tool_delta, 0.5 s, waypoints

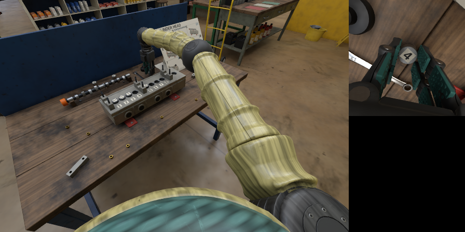R -172 536 933, 0 100 1, 84 0 -54, 28. Base. Camera 571, 0 73 68, 100 0 0

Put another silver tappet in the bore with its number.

R454524423501500505494 B500500500
